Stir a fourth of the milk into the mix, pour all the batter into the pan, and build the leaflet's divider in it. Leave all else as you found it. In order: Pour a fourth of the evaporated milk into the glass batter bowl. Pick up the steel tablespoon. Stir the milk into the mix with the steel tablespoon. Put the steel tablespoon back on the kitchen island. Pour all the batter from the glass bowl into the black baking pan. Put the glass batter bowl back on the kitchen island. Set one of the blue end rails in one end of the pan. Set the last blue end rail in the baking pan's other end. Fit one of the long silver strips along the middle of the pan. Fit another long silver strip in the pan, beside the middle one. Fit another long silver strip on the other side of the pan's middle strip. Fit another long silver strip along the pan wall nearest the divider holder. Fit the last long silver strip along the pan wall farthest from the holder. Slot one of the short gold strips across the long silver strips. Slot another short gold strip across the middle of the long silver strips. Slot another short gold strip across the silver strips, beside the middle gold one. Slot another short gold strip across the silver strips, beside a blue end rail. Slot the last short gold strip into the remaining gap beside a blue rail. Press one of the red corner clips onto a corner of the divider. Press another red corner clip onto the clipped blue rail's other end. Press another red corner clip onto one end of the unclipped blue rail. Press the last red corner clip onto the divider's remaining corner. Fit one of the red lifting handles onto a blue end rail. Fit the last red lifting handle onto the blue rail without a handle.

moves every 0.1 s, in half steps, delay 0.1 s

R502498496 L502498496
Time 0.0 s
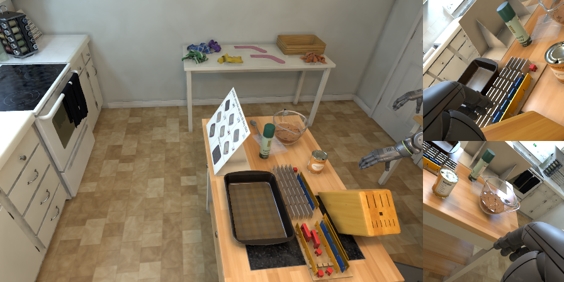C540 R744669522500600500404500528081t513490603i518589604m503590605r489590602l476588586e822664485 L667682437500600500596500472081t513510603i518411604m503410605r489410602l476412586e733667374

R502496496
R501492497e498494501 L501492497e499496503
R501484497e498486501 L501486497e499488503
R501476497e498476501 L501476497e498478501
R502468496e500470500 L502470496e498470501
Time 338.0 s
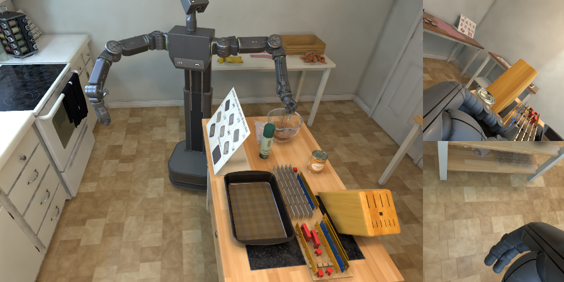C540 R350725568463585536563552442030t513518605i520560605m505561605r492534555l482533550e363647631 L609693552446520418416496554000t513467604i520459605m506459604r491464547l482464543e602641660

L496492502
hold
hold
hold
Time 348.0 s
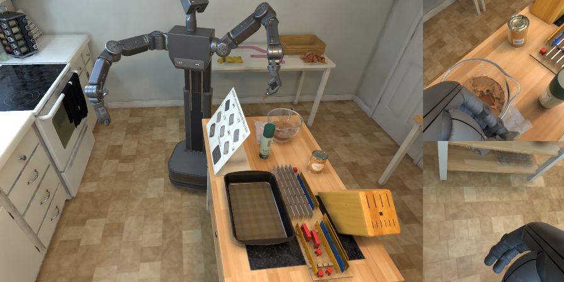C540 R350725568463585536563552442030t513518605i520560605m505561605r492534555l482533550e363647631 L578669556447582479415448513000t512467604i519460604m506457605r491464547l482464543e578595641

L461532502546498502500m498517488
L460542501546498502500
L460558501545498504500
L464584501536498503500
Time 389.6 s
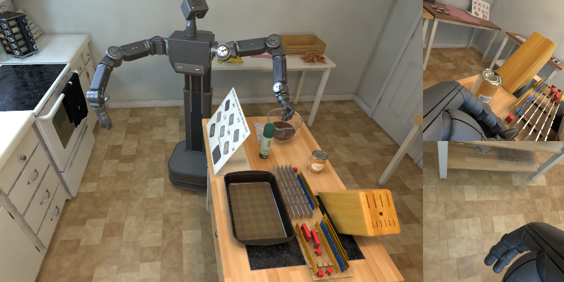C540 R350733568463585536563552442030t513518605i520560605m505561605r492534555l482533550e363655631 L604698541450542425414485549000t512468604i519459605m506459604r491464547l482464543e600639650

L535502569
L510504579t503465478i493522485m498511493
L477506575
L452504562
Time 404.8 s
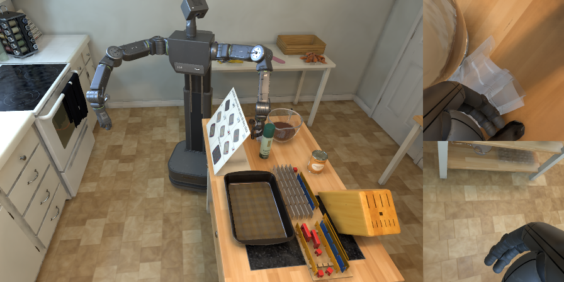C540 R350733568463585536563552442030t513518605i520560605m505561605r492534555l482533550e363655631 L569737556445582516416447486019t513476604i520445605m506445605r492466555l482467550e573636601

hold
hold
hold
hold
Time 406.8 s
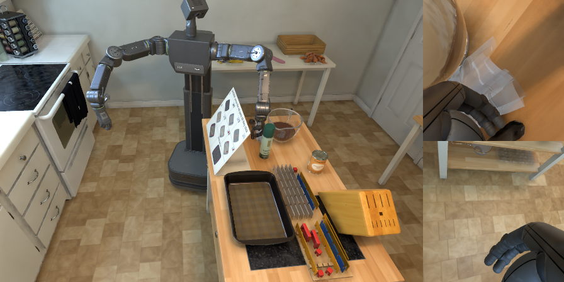C540 R350733568463585536563552442030t513518605i520560605m505561605r492534555l482533550e363655631 L569737556445582516416447486019t513476604i520445605m506445605r492466555l482467550e573636601

hold
hold
hold
hold
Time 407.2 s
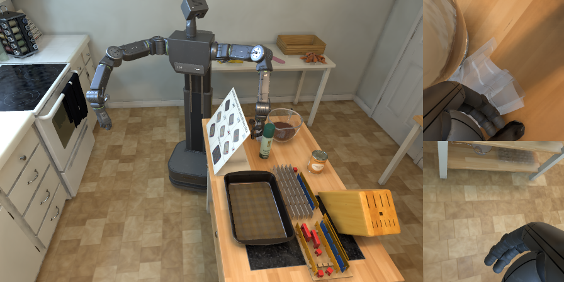C540 R350733568463585536563552442030t513518605i520560605m505561605r492534555l482533550e363655631 L569737556445582516416447486019t513476604i520445605m506445605r492466555l482467550e573636601

hold
hold
hold
hold
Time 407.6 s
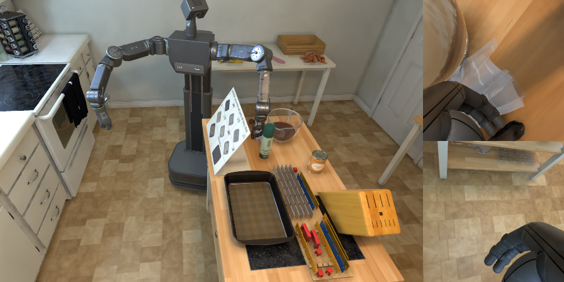C540 R350733568463585536563552442030t513518605i520560605m505561605r492534555l482533550e363655631 L569737556445582516416447486019t513476604i520445605m506445605r492466555l482467550e573636601

hold
hold
hold
hold
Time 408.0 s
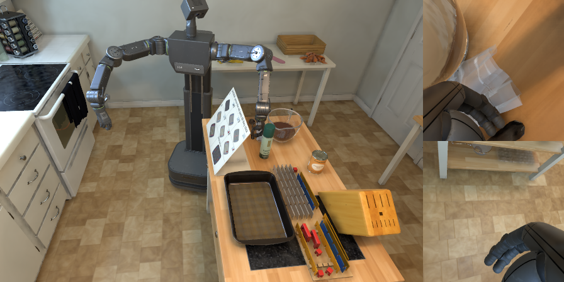C540 R350733568463585536563552442030t513518605i520560605m505561605r492534555l482533550e363655631 L569737556445582516416447486019t513476604i520445605m506445605r492466555l482467550e573636601

hold
hold
hold
hold
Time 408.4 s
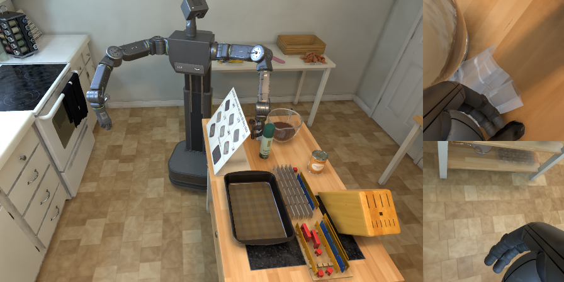C540 R350733568463585536563552442030t513518605i520560605m505561605r492534555l482533550e363655631 L569737556445582516416447486019t513476604i520445605m506445605r492466555l482467550e573636601

hold
hold
hold
hold
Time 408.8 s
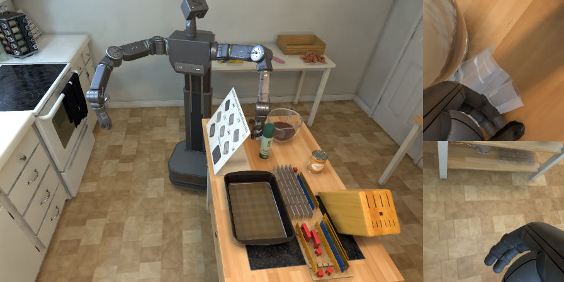C540 R350733568463585536563552442030t513518605i520560605m505561605r492534555l482533550e363655631 L569737556445582516416447486019t513476604i520445605m506445605r492466555l482467550e573636601

hold
hold
hold
hold
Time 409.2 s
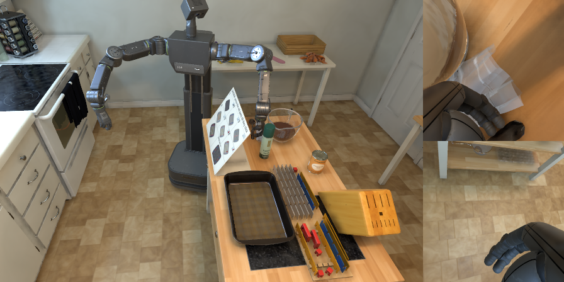C540 R350733568463585536563552442030t513518605i520560605m505561605r492534555l482533550e363655631 L569737556445582516416447486019t513476604i520445605m506445605r492466555l482467550e573636601

hold
hold
hold
hold
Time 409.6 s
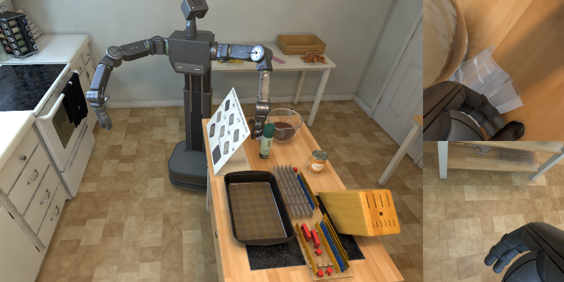C540 R350733568463585536563552442030t513518605i520560605m505561605r492534555l482533550e363655631 L569737556445582516416447486019t513476604i520445605m506445605r492466555l482467550e573636601

hold
hold
hold
hold
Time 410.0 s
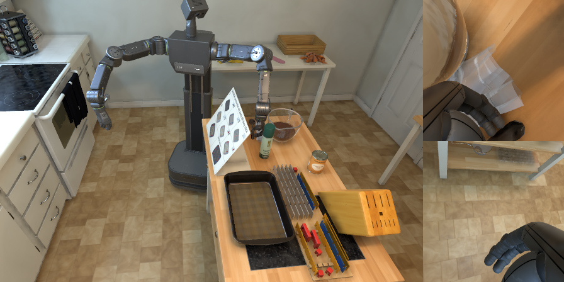C540 R350733568463585536563552442030t513518605i520560605m505561605r492534555l482533550e363655631 L569737556445582516416447486019t513476604i520445605m506445605r492466555l482467550e573636601

hold
hold
hold
hold
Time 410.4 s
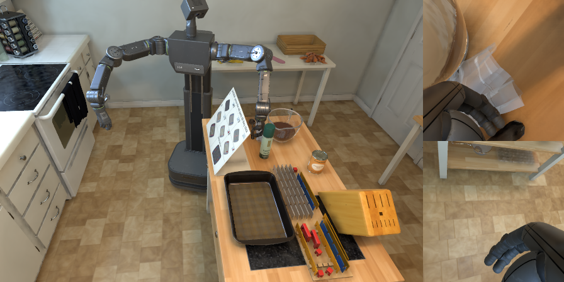C540 R350733568463585536563552442030t513518605i520560605m505561605r492534555l482533550e363655631 L569737556445582516416447486019t513476604i520445605m506445605r492466555l482467550e573636601

hold
hold
hold
hold
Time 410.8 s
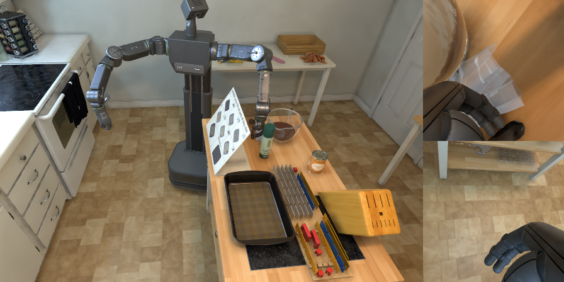C540 R350733568463585536563552442030t513518605i520560605m505561605r492534555l482533550e363655631 L569737556445582516416447486019t513476604i520445605m506445605r492466555l482467550e573636601

hold
hold
hold
R540482499497494493500t500497499i500503500m500503500e494498506 L496478502
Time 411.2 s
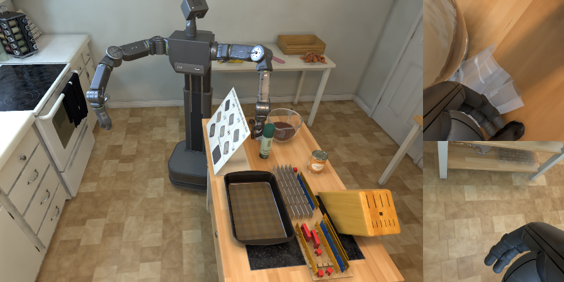C540 R350733568463585536563552442030t513518605i520560605m505561605r492534555l482533550e363655631 L569737556445582516416447486019t513476604i520445605m506445605r492466555l482467550e573636601

R581466494493488489500t500495499i500505500m500505500e490486513 L494454501
R611454491490484482500t500495500 L487424502
R620452492488482481500 L480402502
R620450492489482479500 L483386501
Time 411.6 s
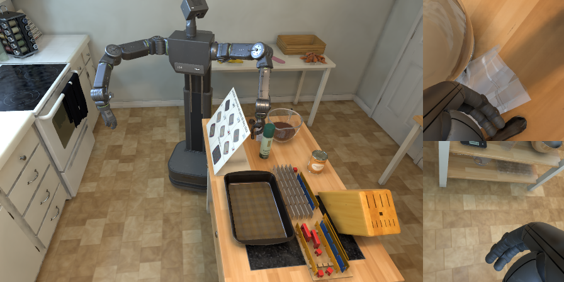C540 R361729567465588532569547444038t513514604i520564605m505565605r492534555l482533550e361652633 L568731555445582516416447486019t513476604i520445605m506445605r492466555l482467550e573631603

R621452490489482479500 L489378503e497438536
R621452490491482480500 L496374502e496440537
R621452490491482480500 L501374503e494444536
R621450490491482480500 L505374503e494450536
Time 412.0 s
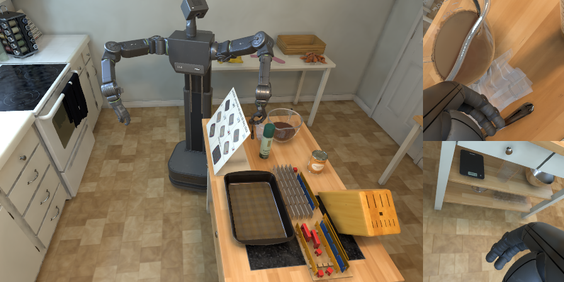C540 R382721564473594522579535450040t513513605i520565605m505566605r492534555l482533550e361649634 L566711555446582515416447486019t512476604i520445605m506445605r492466555l482467550e573620610

R621450490489484479500 L507382504e494458532
R620452492489484479500 L505416503
R618452491489482479500 L502454504
R620454489489482479500
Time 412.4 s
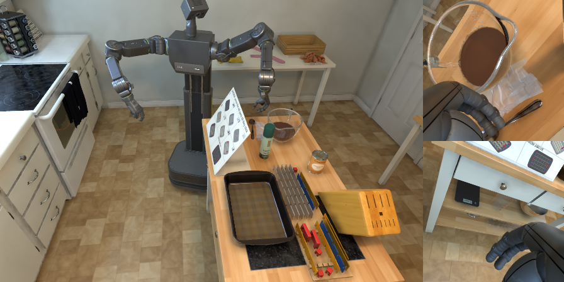C540 R403713562481597514587523456040t513513605i520565605m505566605r492534555l482533550e364646631 L567691555446583515416447486019t512476604i520445605m506445605r492466555l482467550e573612616

R620454489489482479500 L499496502
R620454489489482479500
R618452491488482481500
R618452491488482481500
